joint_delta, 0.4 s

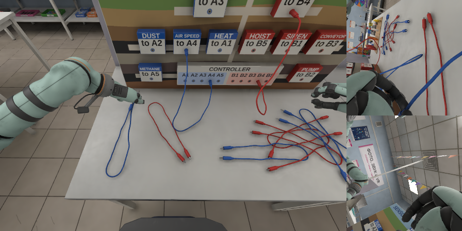R joints -2 62 30 116 -49 66 77, 413 -305 263, 54 68 -50, -4 62 79, 7, tips 14 25 91, 15 53 92, 5 36 62. L joints 55 57 -34 110 102 -71 -38, 536 131 112, 49 -8 -87, 16 99 0, 0, tips 14 -32 90, 16 -45 91, 6 -37 53. Torso joints 178. Base. Head 0 41. Camera 184 -1 505, 59 0 -80, 0 -100 0

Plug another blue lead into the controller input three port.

R504500495493500503496499t500500500i500500500m500500500 L503496497493500498498500t501495498i501504498m500500500 B532475500 E501500
